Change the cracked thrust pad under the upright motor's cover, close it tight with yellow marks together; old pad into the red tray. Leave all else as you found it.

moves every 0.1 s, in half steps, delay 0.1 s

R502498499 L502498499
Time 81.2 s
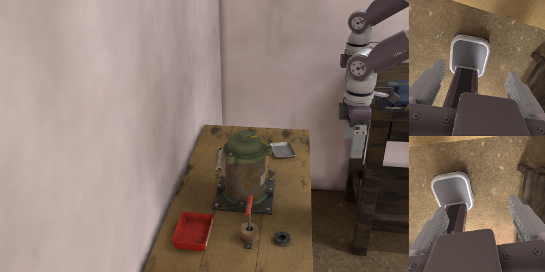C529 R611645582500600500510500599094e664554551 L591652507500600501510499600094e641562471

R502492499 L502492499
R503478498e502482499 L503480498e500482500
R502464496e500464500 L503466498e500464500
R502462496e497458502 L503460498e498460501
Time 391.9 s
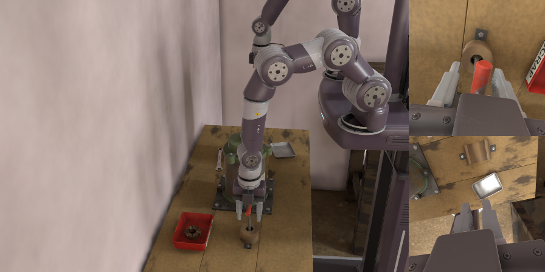C529 R545664653500600500523500597018e587553637 L523724522500600500402500518050e540599525

L502470500
L500444500
L502430500500502500500
L506428496500504500500
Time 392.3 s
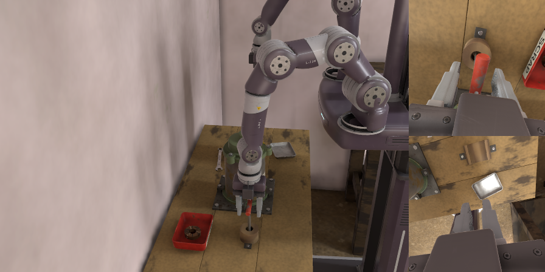C529 R545664653500600500523500597018e587553637 L523718522499600500402499518050e542593525

L507424489500510498500
L508420481502518498500
L512412471502526500500
L515404465500532500500
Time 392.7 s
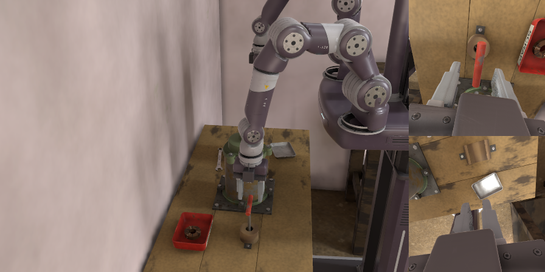C529 R545664653500600500523500597018e587553637 L524701520499600500403499526050e550579524

L515400463500534498500
L517400460500534498500
L515408463500532498500
L513420469498530498500
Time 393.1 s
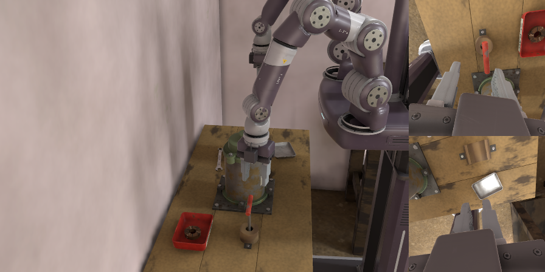C529 R545664653500600500523500597018e587553637 L527679512499600501413499549050e564563521

L512436475498524498500
L510452481500516498500
L505474490500508498500
hold
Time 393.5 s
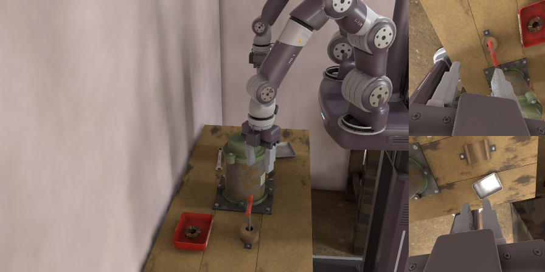C529 R545664653500600500523500597018e587553637 L529665506499600500423499564050e574556522

hold
hold
hold
hold
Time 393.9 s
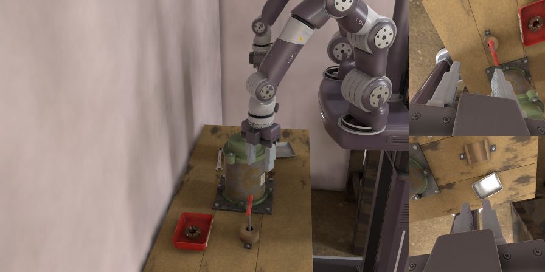C529 R545664653500600500523500597018e587553637 L529664506500600500424500565050e574555522

hold
hold
hold
hold
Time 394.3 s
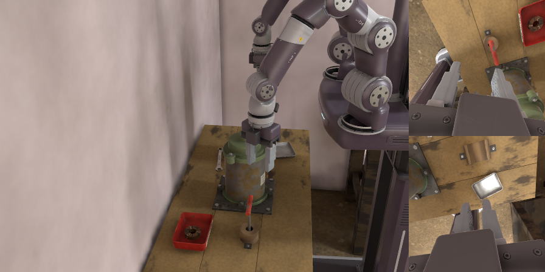C529 R545664653500600500523500597018e587553637 L529664506500600500424500565050e574555522

hold
hold
hold
hold
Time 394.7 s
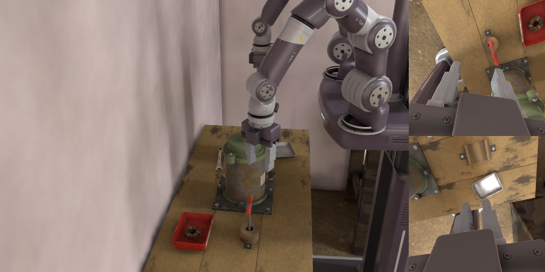C529 R545664653500600500523500597018e587553637 L529664506500600500424500565050e574555522

done
